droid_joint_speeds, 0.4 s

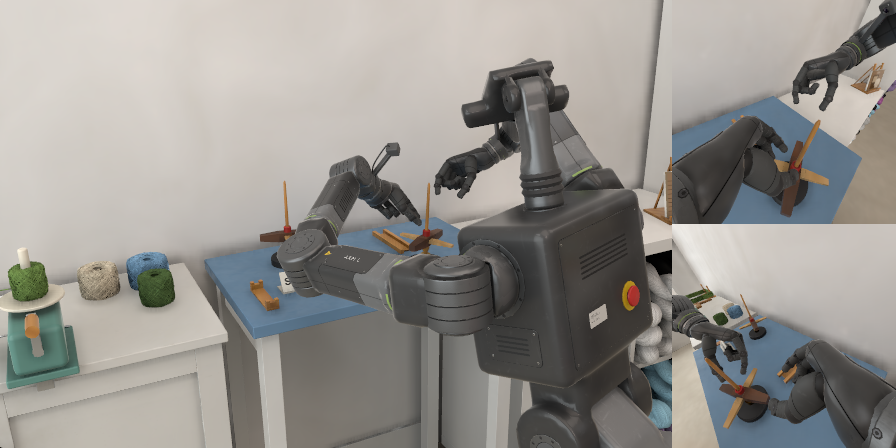R joints 149 8 134 89 81 89 112, 532 -331 156, -15 72 -67, 98 19 -1, 28, tips 15 17 125, 15 77 125, 6 43 74, -10 40 66, -21 39 60. L joints 95 4 -67 71 98 -59 29, 523 -196 124, -49 -47 -73, -70 72 1, 17, tips 16 -24 125, 15 -69 125, 7 -43 71, -9 -40 64, -22 -40 57. Torso joints 144. Base. Camera -493 957 638, 71 -63 -32, -67 -74 -4

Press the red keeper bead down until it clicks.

[0.00, 0.00, 0.00, 0.00, 0.00, 0.00, 0.00, 0.71, 0.000, 0.000, 0.000, 0.000, 0.000, 0.000, 0.000, 0.000, 0.000, 0.000, 0.000, 0.000, 0.000, 0.000, 0.000, 0.26, -0.03, 0.21, -0.49, 0.23, -0.37, -0.32, 0.71, -0.001, 0.003, 0.000, 0.001, -0.005, 0.000, 0.000, 0.000, 0.006, -0.002, 0.000, 0.004, 0.000, 0.000, 0.002, 0.000, 0.000, 0.000, 0.000]
